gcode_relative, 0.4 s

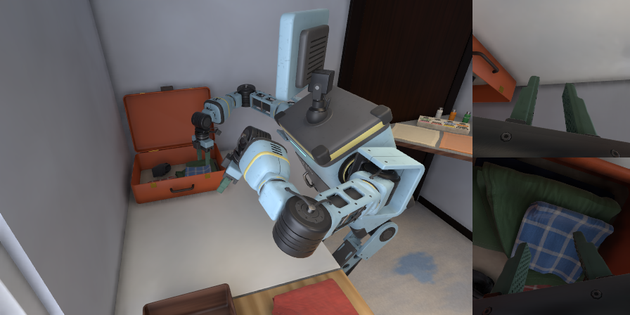R 481 -394 108, 5 0 -100, -49 87 -3, 53. L 467 34 249, 47 -24 -85, 47 88 0, 30. Base. Camera 584 747 773, -20 -84 -50, -97 25 -3

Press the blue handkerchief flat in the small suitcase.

T1 G91 G1 X-8.4 Y9.3 Z-6.1 A1.1 B0.3 C-16.1 S52.5
